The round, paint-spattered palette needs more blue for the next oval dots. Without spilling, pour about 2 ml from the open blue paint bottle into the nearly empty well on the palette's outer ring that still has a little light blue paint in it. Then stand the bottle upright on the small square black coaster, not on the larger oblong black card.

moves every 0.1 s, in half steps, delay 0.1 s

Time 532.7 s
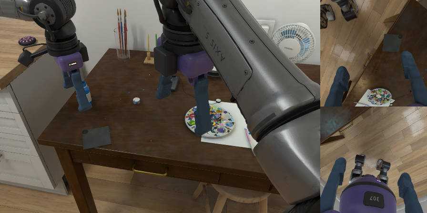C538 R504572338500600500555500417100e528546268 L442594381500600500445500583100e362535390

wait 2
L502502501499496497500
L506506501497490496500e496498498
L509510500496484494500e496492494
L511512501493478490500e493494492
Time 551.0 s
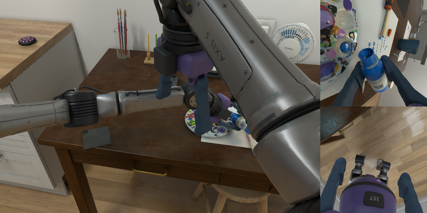C538 R504572338500600500555500417100e528546268 L561643411579561511554424535029e440605383

L500500500
hold
hold
hold
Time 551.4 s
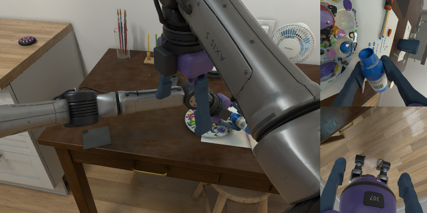C538 R504572338500600500555500417100e528546268 L561643411579561511554423535029e440605383

hold
hold
hold
hold
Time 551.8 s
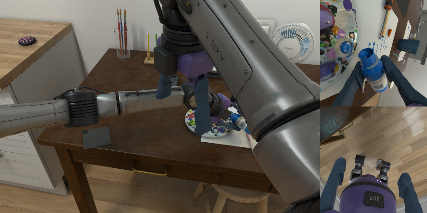C538 R504572338500600500555500417100e528546268 L561643411579561511554423535029e440605383

hold
hold
hold
hold
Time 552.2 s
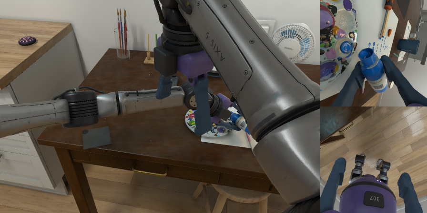C538 R504572338500600500555500417100e528546268 L561643410579561511554423535029e440605383

hold
hold
hold
hold
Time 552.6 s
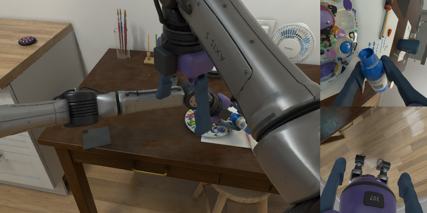C538 R504572338500600500555500417100e528546268 L561643411579561511554423535029e440605383

hold
hold
hold
hold
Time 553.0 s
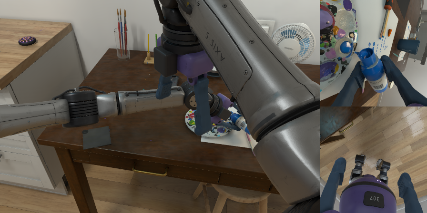C538 R504572338500600500555500417100e528546268 L561643411579561511554423535029e440605383

hold
hold
hold
hold
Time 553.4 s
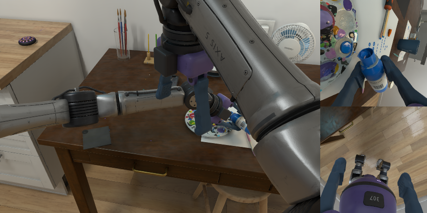C538 R504572338500600500555500417100e528546268 L561643411579561511554423535029e440605383

hold
L500500500502500501500
L500498500510500507500
L500496500518500513500
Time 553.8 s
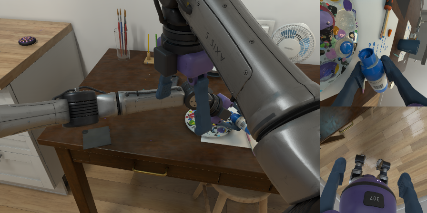C538 R504572338500600500555500417100e528546268 L561643411578561512555423534029e440605383

L500496500522500515500
L499494502524500515500
L499496502522500515500
L499496502516500512500
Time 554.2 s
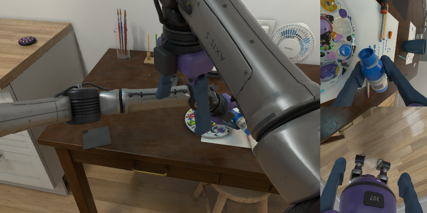C538 R504572338500600500555500417100e528546268 L561642411571567523563425521029e442602383

L499498502510500507500
hold
hold
hold
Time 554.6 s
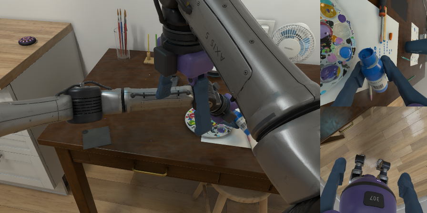C538 R504572338500600500555500417100e528546268 L561642411568568527566427516029e444601383

hold
hold
hold
hold
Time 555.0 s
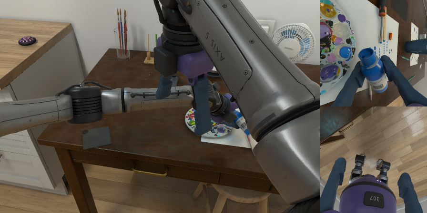C538 R504572338500600500555500417100e528546268 L561642411568568527566427516029e444601383

hold
hold
hold
hold
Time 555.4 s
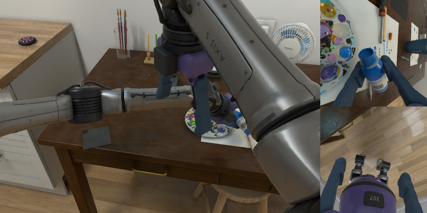C538 R504572338500600500555500417100e528546268 L561642411568568527566427517029e444601383

hold
hold
hold
hold
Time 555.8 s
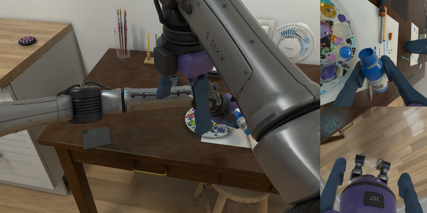C538 R504572338500600500555500417100e528546268 L561642411568568527566427517029e444601383

hold
hold
hold
hold
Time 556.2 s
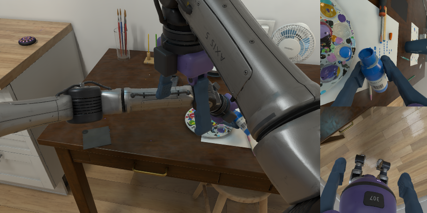C538 R504572338500600500555500417100e528546268 L561642411568568527566427517029e444601383

hold
hold
hold
hold
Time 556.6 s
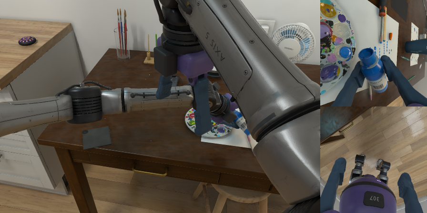C538 R504572338500600500555500417100e528546268 L561642411568568527566427517029e444601383

hold
hold
hold
hold
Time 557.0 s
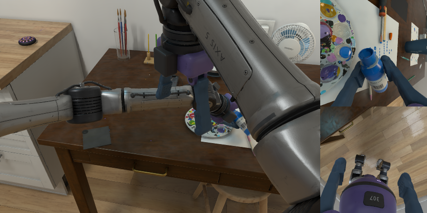C538 R504572338500600500555500417100e528546268 L561642411568568527566427517029e444601383

hold
hold
hold
hold
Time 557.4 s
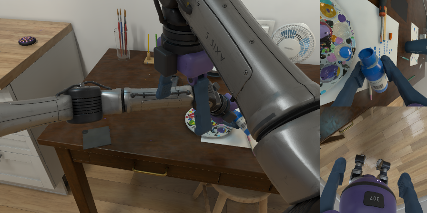C538 R504572338500600500555500417100e528546268 L561642411568568527566427517029e444601383

hold
hold
hold
hold
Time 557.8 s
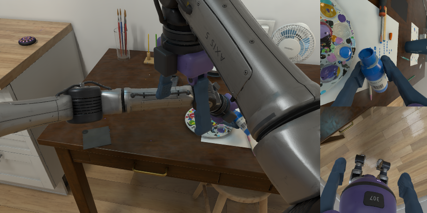C538 R504572338500600500555500417100e528546268 L561642411568568527566427517029e444601383

hold
hold
hold
hold
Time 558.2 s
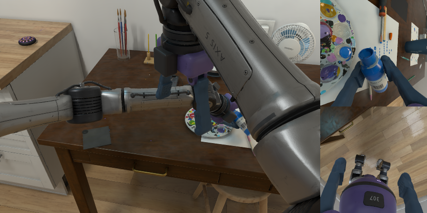C538 R504572338500600500555500417100e528546268 L561642411568568527566427517029e444601383

hold
hold
hold
L498494499506500505500
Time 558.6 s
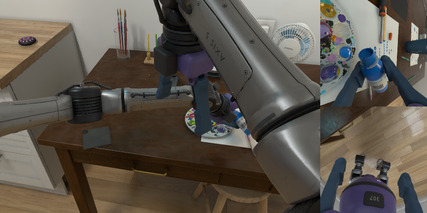C538 R504572338500600500555500417100e528546268 L561642411568568527566427517029e444601383

L496486500514500509500
L491480500521500512500
L486480502524500515500
L477478502526498519500
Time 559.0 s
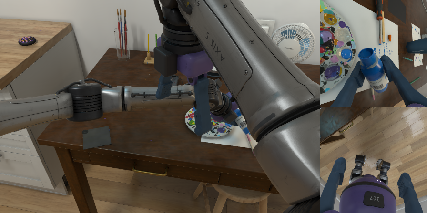C538 R504572338500600500555500417100e528546268 L559639411563569535571430508029e444599383

L468476503529500518500
L460476501530502516500
L453480500530504516500e470484526
L446480501533508513500e461488531
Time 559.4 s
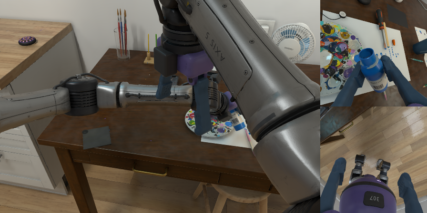C538 R504572338500600500555500417100e528546268 L551634411555567550580440493029e442597386

L440480501532510511500
L434482500531512510500
L432482499532514508500
L428486499530518507500
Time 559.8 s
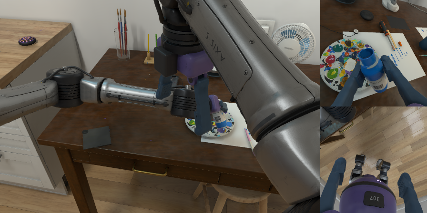C538 R504572338500600500555500417100e528546268 L538629411555557562583451472029e431595394

L424488498528520506500
L421490498526522506500
L419490498526524506500
L418490497526524506500
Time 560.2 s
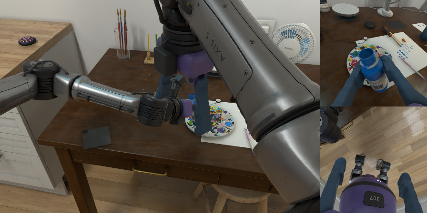C538 R504572338500600500555500417100e528546268 L520626411562546563578463450029e413593400

L414494495524526505500
L414496495522528506500
L412496494520530505500
L410498495520530505500
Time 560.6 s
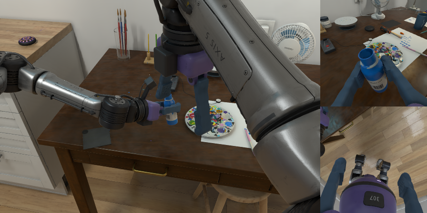C538 R504572338500600500555500417100e528546268 L501625410573537557567477430029e390588403

L408500494519530507500
L405502495517530506500
L401504494515532505500
L400508493513532506500
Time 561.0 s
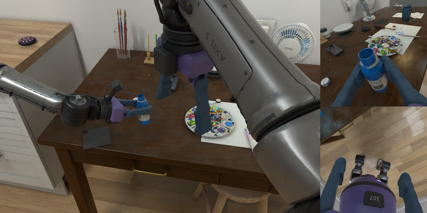C538 R504572338500600500555500417100e528546268 L480624409583533545550490414029e364577398

L401510494512530508500
L417512494508524506500e436458452
L435514496503518504500
L445514499502514501500
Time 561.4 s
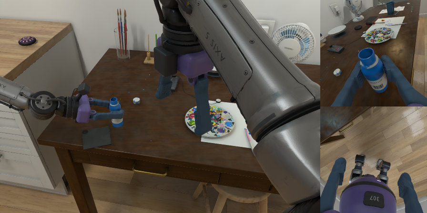C538 R504572338500600500555500417100e528546268 L461626407589533530532499405029e346564387

L441520499501512503500
L437524497501508503500
L446528497500506500500
L464532496
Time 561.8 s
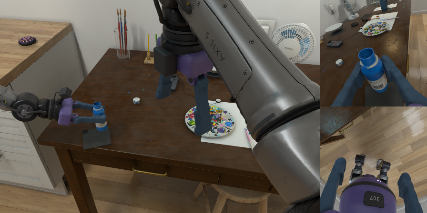C538 R504572338500600500555500417100e528546268 L448631406591534523525500403029e338561380

L480526500
L494512499
hold
hold
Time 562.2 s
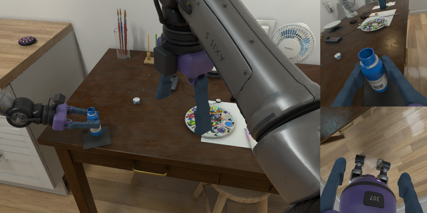C538 R504572338500600500555500417100e528546268 L444635406591534522524500403029e338560380

hold
hold
hold
hold
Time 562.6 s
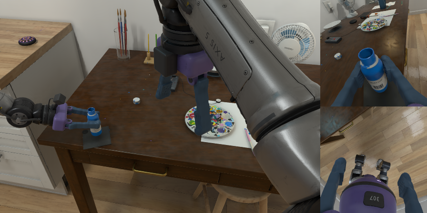C538 R504572338500600500555500417100e528546268 L444635406591534522524500403029e338560380

hold
hold
hold
hold
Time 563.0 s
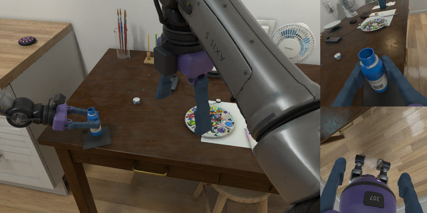C538 R504572338500600500555500417100e528546268 L444635406591534522524500403029e338560380

hold
hold
L497508501
L495518502
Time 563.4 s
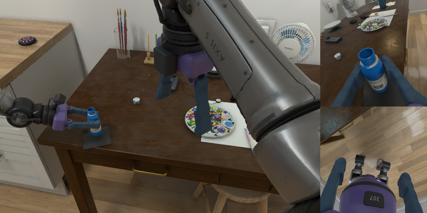C538 R504572338500600500555500417100e528546268 L444635406591534522524500403029e338560380

L496520500
L500516500
L500512500
L500508500
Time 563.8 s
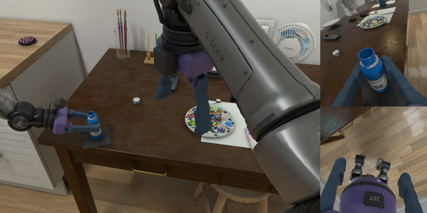C538 R504572338500600500555500417100e528546268 L443639406591534522524500403029e340561382

L500504500
hold
hold
hold
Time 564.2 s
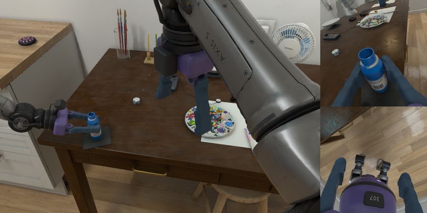C538 R504572338500600500555500417100e528546268 L443640406591534522524500403029e340562382

hold
L500500500500500500540
L500500500500500500540
L500500500500500500540
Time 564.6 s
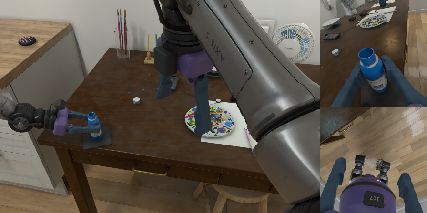C538 R504572338500600500555500417100e528546268 L443640406591534522524500403037e340562382

hold
hold
hold
L496500500500500500515
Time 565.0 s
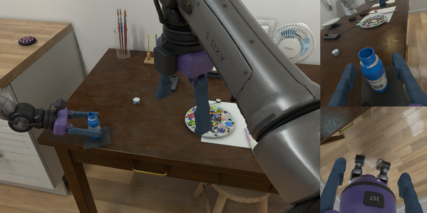C538 R504572338500600500555500417100e528546268 L443640406591534522524500403070e340562382

L484498497
L472498494
L461496488
L449494487e478476472
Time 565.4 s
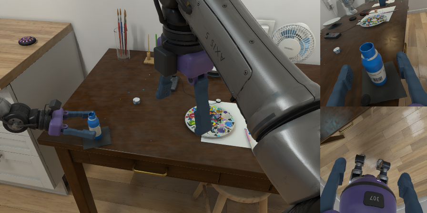C538 R504572338500600500555500417100e528546268 L439640405591534522524500403085e339560381

L436490486e473468463
L432488484
L439488485
L449488487
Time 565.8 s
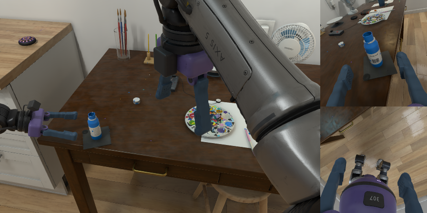C538 R504572338500600500555500417100e528546268 L425637402591534522524500403085e334553373

L459488489
L470490493
L486496498
L496500498
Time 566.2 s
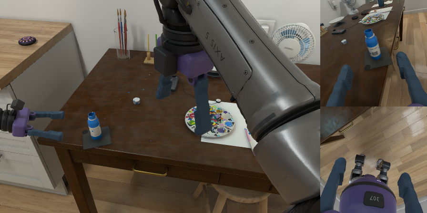C538 R504572338500600500555500417100e528546268 L417635400591534522524500403085e333546369

hold
L500500500
hold
hold
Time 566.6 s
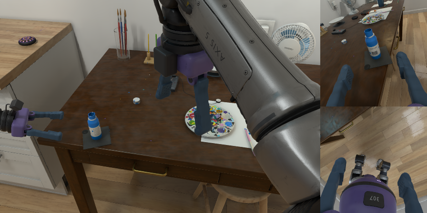C538 R504572338500600500555500417100e528546268 L416635400591534522524500403085e333546369

hold
hold
hold
hold
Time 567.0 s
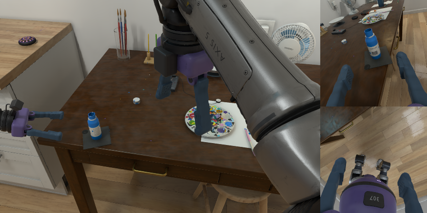C538 R504572338500600500555500417100e528546268 L416635400591534522524500403085e333546369

hold
hold
hold
hold
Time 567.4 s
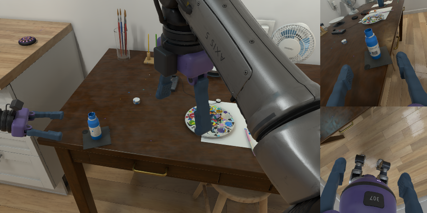C538 R504572338500600500555500417100e528546268 L416635400591534522524500403085e333546369

hold
hold
hold
hold
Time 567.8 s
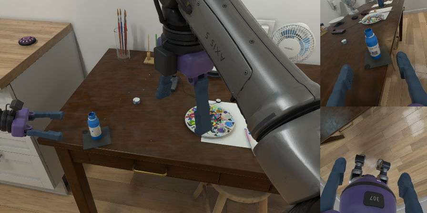C538 R504572338500600500555500417100e528546268 L416635400591534522524500403085e333546369

done
